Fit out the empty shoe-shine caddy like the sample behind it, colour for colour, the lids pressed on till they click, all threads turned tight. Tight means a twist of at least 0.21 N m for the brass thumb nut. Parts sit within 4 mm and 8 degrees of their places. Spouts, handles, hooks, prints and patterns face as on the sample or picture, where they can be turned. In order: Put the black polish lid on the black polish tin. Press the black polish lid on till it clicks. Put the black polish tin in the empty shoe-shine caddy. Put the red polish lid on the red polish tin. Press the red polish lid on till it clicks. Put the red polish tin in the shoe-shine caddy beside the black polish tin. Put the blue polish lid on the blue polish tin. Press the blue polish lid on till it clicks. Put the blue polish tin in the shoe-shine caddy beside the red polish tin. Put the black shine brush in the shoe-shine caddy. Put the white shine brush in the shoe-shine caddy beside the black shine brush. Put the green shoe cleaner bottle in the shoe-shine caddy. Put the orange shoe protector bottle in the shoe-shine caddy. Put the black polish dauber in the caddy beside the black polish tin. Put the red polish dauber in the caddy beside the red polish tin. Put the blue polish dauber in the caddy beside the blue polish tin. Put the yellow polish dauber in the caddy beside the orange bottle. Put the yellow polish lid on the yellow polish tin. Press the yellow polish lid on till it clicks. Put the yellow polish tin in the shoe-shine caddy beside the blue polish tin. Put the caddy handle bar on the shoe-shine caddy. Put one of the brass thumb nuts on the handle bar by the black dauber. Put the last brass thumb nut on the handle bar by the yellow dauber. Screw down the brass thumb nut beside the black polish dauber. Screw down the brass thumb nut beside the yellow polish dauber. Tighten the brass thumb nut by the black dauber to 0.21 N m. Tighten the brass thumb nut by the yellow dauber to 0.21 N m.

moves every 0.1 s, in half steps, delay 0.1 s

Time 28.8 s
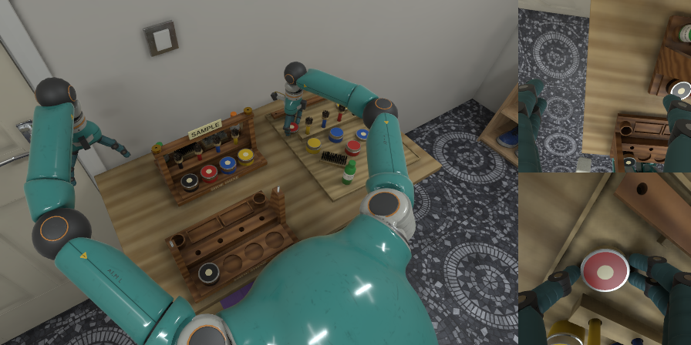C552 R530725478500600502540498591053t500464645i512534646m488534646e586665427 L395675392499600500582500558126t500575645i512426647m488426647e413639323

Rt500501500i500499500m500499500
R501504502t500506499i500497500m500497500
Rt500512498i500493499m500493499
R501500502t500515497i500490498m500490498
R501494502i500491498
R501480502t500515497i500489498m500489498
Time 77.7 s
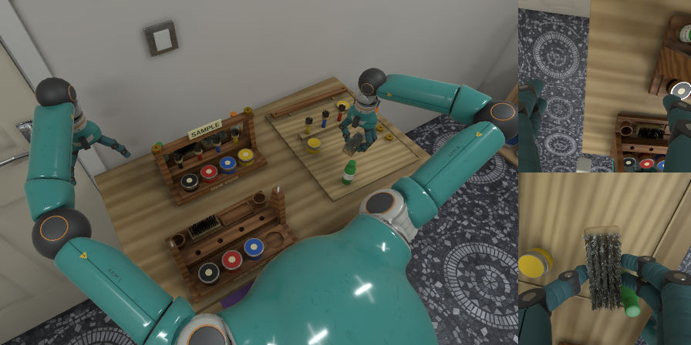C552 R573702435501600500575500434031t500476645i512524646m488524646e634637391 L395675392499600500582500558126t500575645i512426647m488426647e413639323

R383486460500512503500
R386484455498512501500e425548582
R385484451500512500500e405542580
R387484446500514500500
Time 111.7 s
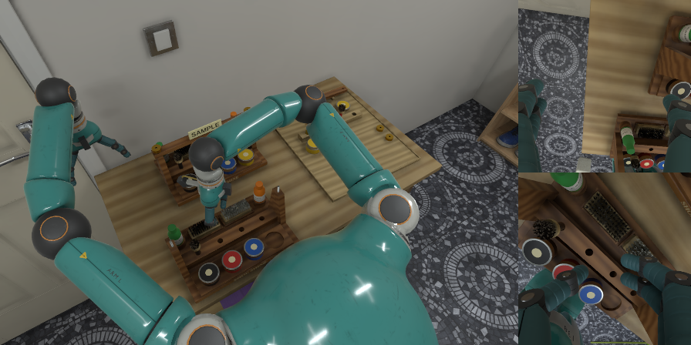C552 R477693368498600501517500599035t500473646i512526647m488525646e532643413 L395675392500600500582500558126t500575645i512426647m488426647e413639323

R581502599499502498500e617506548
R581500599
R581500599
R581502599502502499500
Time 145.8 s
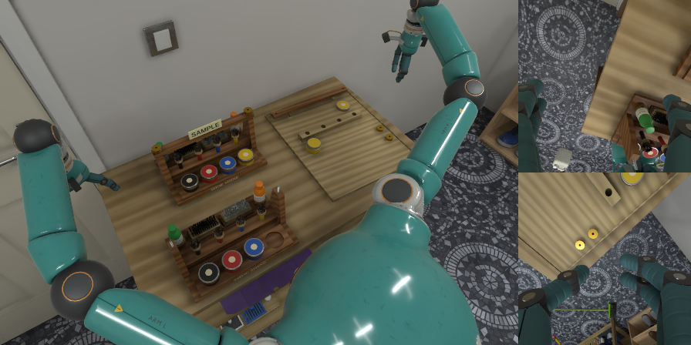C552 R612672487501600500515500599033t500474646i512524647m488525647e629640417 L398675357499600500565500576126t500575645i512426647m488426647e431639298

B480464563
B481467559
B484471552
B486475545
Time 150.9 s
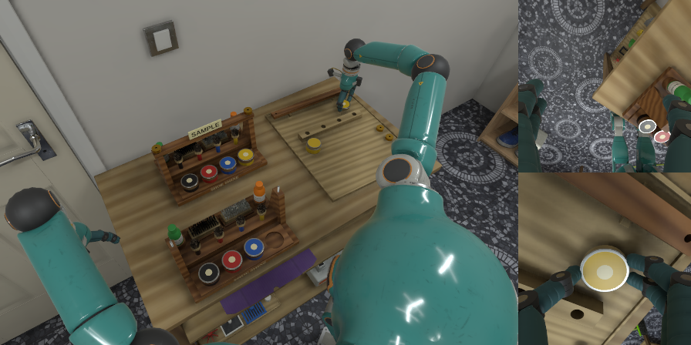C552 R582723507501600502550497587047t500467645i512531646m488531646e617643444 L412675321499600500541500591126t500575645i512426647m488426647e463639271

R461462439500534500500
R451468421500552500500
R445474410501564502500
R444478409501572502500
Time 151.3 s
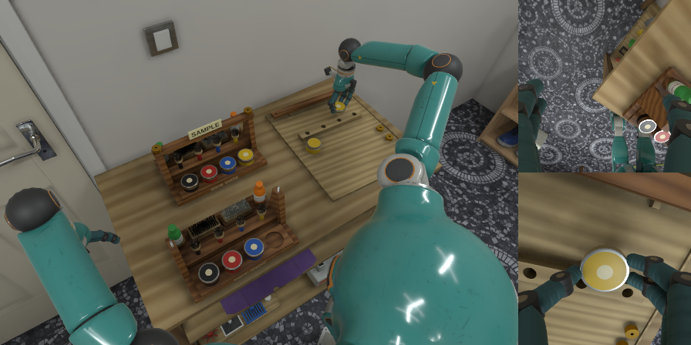C552 R575716495502600502569498573047t500467645i512531646m488531646e623640441 L412675321499600500541500591126t500575645i512426647m488426647e463639271

R446482412500576500500
R446484415498576501500e502500499
R447484416498576501500
R446482412500576503500
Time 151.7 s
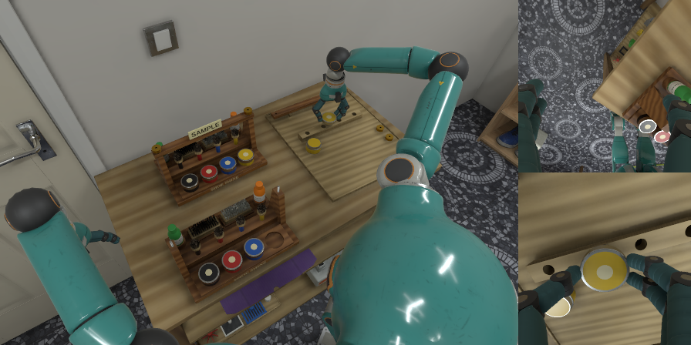C552 R563712476503600502596497527047t500467645i512531646m488531646e625637439 L412675321499600500541500591126t500575645i512426647m488426647e463639271

R447482409498574501500
R446482412498564501500
R452484425500550500500
R465488443500534500500
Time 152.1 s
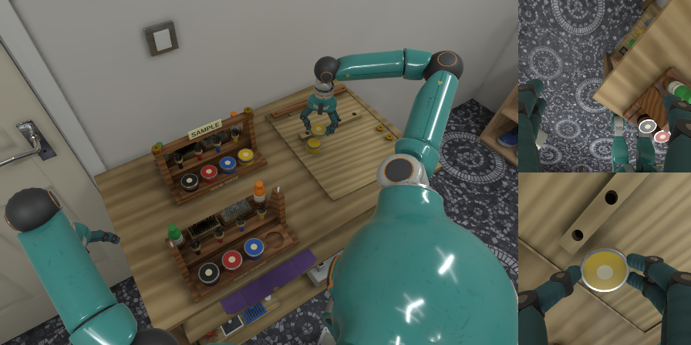C552 R550707455502600500596498472047t500467645i512531646m488531646e622637440 L412675321499600500541500591126t500575645i512426647m488426647e463639271

R476492463498520501500
R488496479
hold
hold
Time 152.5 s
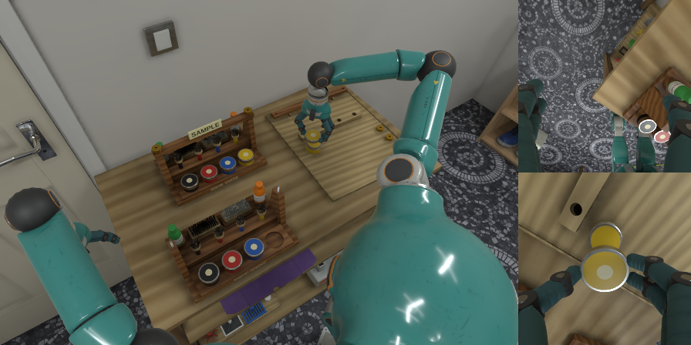C552 R546706448502600500591498460047t500467645i512531646m488531646e619638442 L412675321499600500541500591126t500575645i512426647m488426647e463639271

hold
R498500501500502500500
R500502503
R506512510
R513522518499500498500
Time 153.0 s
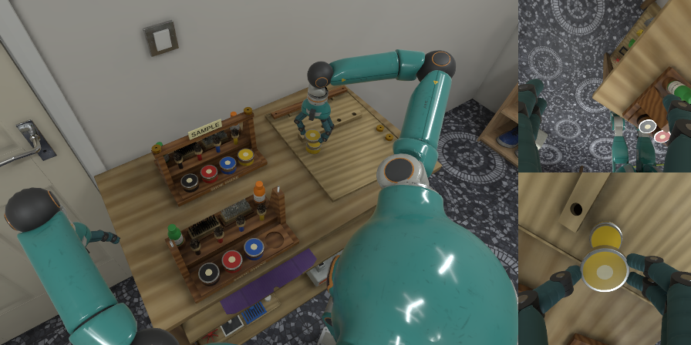C552 R546706448502600499591498459047t500467645i512531646m488531646e618638442 L412675321499600500541500591126t500575645i512426647m488426647e463639271

R514532520
R513540518
R509538511
R504532505
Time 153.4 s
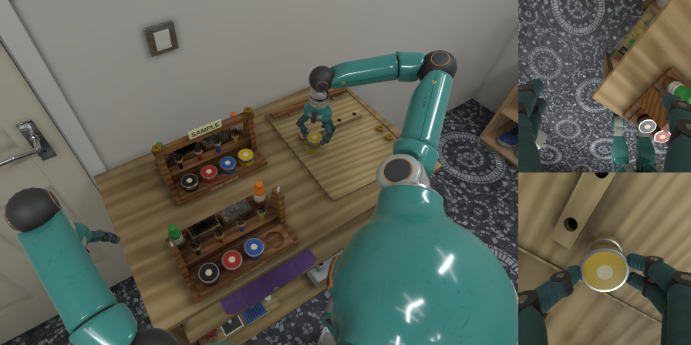C552 R549714452503600499591497459047t500467645i512531646m488531646e619638442 L412675321499600500541500591126t500575645i512426647m488426647e463639271

R500524500
R500518500
hold
hold
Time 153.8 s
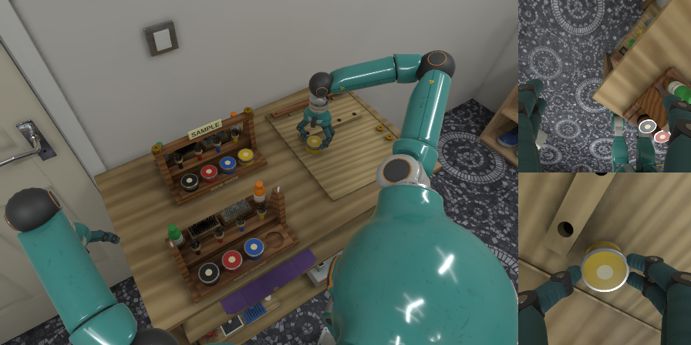C552 R549718453503600499591497459047t500467645i512531646m488531646e618639442 L412675321499600500541500591126t500575645i512426647m488426647e463639271

hold
Rt500507499i500495499m500494499
R500496500t500499500i500499500m500499500
R500488500t500498500i500502500m500502500
R500482500t500498500i500503500m500503500
R498482501503500503500t500498500i500503500m500503500e510502497
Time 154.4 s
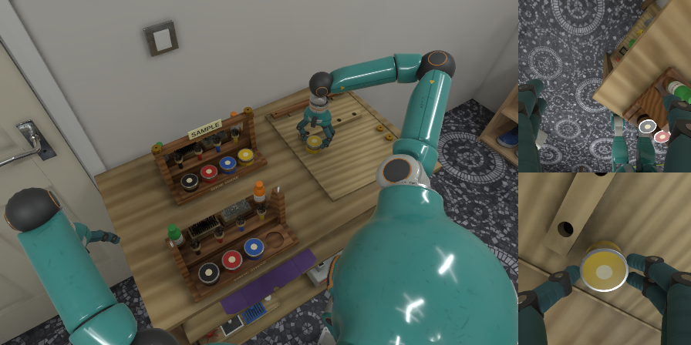C552 R549717453503600499591497459050t500464645i512532646m488532647e618638442 L412675321499600500541500591126t500575645i512426647m488426647e463639271

R498484501502500506500
Rt500499500i500502500m500502500
hold
hold
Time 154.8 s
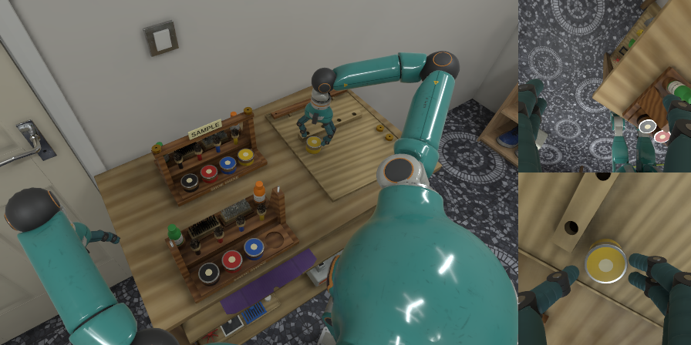C552 R549714453500600500591500459055t500463645i512535646m488535647e620638441 L412675321499600500541500591126t500575645i512426647m488426647e463639271

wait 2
R500502500499500496500t500508500i500492500m500492500
R499504498499500493500t500512500i500488500m500488500
R499504498499500496500t500512500i500488500m500488500
R500502500499500498500t500504499i500497499m500497499
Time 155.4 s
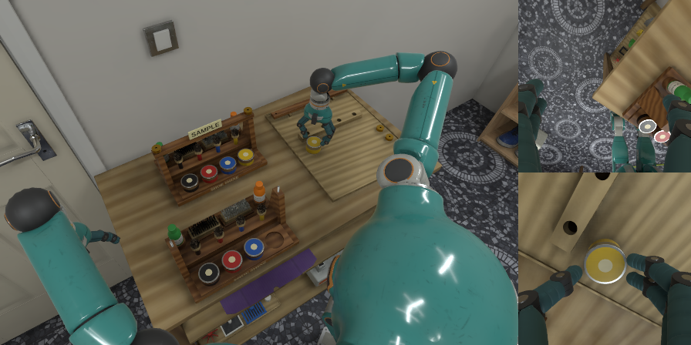C552 R549715453503600499591497459044t500469646i512530647m488530647e619639442 L412675321499600500541500591126t500575645i512426647m488426647e463639271

Rt500515495i500489497m500489497
R502502499t500504499i500498499m500497499
R500504500t500514496i500489498m500489498
R500508500t500496503i500502502m500502502
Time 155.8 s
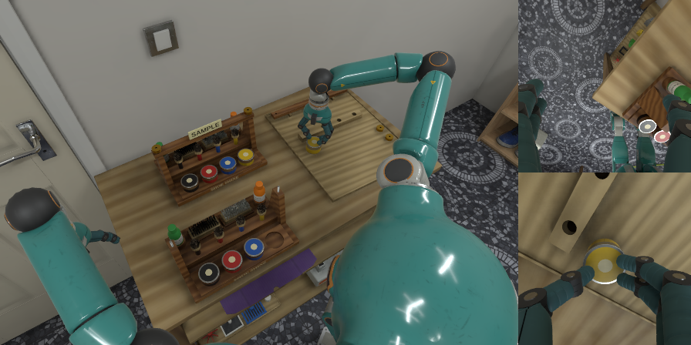C552 R549715452503600499591496459021t500482643i512520645m488520645e619639442 L412675321499600500541500591126t500575645i512426647m488426647e463639271

R500516500t500505499i500496499m500496499
R500522500t500493503i500504502m500505502
R500524500t500493502
R503528500t500491503i500504502m500504502
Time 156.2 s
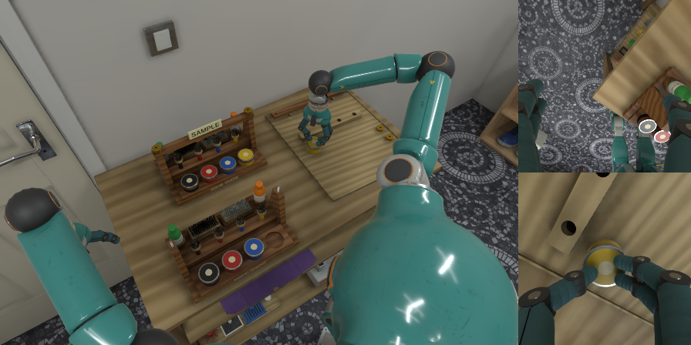C552 R549717453503600499591497459017t500484643i512518645m488518645e618639443 L412675320499600500541500591126t500575645i512426647m488426647e463639271

R502528499t500490503i500505502m500505502
R502526499t500489504i500506502m500506503
R502506499t500488504i500507502
R502486499t500487505i500508503m500507503
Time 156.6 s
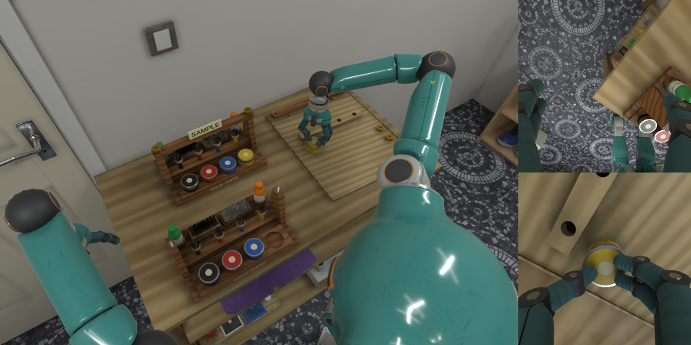C552 R549717453503600499591497459017t500483643i512517645m488518645e618639443 L412675320499600500541500591126t500575645i512426647m488426647e463639271

R500484500t500487504m500507503
R500490500t500496501i500499500m500501500
Rt500504499m500498499
Rt500506498
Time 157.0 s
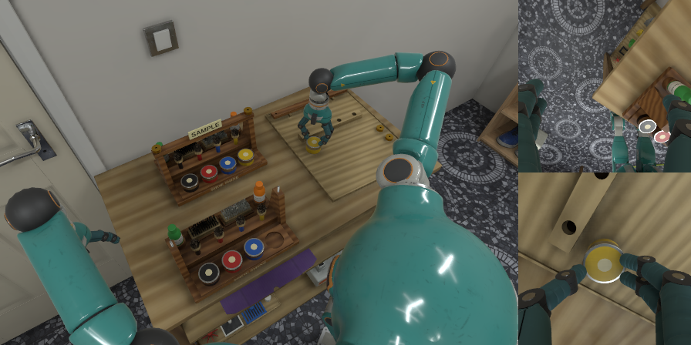C552 R549715453503600499591496459037t500471647i512525648m488525648e619639442 L412675321499600500541500591126t500575645i512426647m488426647e463639271

Rm500498499
Rt500503499
hold
R497500500
hold
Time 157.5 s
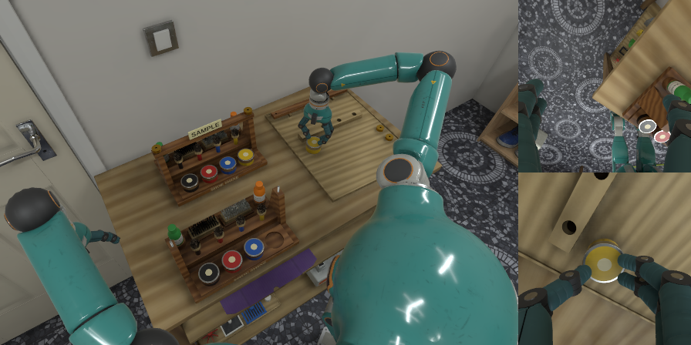C552 R549714453503600499591496459028t500477645i512522647m488522647e619639442 L412675321499600500541500591126t500575645i512426647m488426647e463639271

hold
hold
R501502502501500504500t500491500i500508500m500508500
R501502502502500506500t500483500i500516500m500517500
R501502502t500485500m500515500
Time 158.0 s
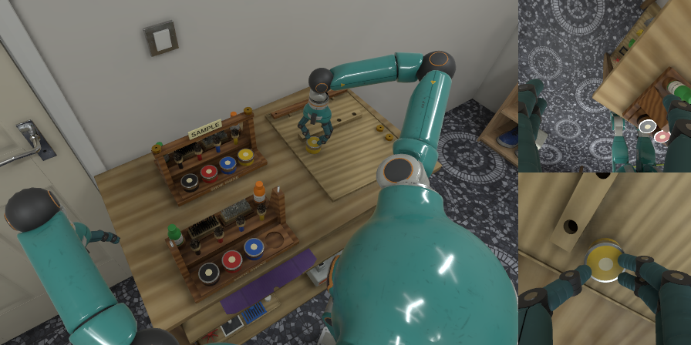C552 R548715453502600499591498459031t500475645i512523647m488523647e619639442 L412675321499600500541500591126t500575645i512426647m488426647e463639271

R500504500501500502500
R500506500
R500508500
R500510500
